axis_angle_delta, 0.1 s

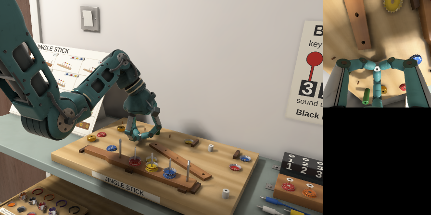R 521 -19 35, 0 0 -100, -53 85 0, 10, tips 0 -13 135, 12 7 135, -11 6 136. Base. Camera -133 -460 414, 82 46 -33, 50 -86 5

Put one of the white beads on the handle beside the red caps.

position: -1.0 -0.5 1.7; gripper: 0.0; thumb: 0.0 0.4 -0.3; index: -0.7 -0.4 -0.5; middle: 0.8 -0.5 -0.6
base: 0.0 0.0 0.0
